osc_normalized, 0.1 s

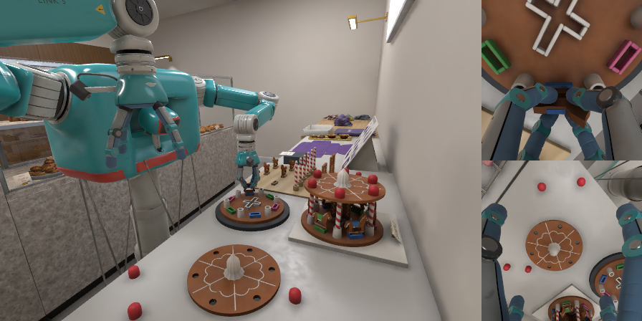R 335 -246 1136, 0 0 -100, 0 100 0, 126, tips 0 -73 123, 72 0 123, 0 72 123, -72 0 123. L 320 176 913, 1 -3 -100, -24 -97 3, 16, tips 0 16 122, 15 0 123, 0 -14 123, -14 0 123. Base. Camera 671 -537 1224, -45 85 -27, 89 45 -5

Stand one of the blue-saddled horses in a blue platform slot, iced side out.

[0.000, 0.000, 0.000, 0.000, 0.000, 0.000, -1.00, 0.000, 0.000, 0.000, 0.000, 0.000, 0.000, 0.000, 0.000, 0.000, 0.000, 0.000, 0.000, 0.000, 0.000, 0.000, 0.000, 0.000, 0.000, 0.45, 0.000, 0.061, 0.000, 0.067, 0.000, 0.000, 0.000, -0.079, 0.000, -0.073, 0.000, 0.000, 0.000, 0.000, 0.000]
